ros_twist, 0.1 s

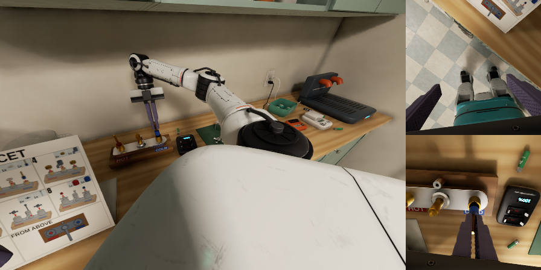R 464 -489 136, -18 24 -95, -82 -58 1, 7. L 304 29 324, 0 0 -100, 0 -100 0, 128. Base. Head -71 39. Camera 98 -81 498, 25 -73 -63, -95 -32 0

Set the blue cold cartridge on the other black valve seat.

right_twist: {linear: {x: 0.000, y: 0.000, z: 0.000}, angular: {x: 0.00, y: 0.00, z: 0.00}}
right_gripper: {position: 0.000}
left_twist: {linear: {x: 0.000, y: 0.000, z: 0.000}, angular: {x: 0.00, y: 0.00, z: 0.00}}
left_gripper: {position: 0.128}
cmd_vel: {linear: {x: 0.000, y: 0.000}, angular: {z: 0.00}}
head: {pan: 0.00, tilt: 0.00}
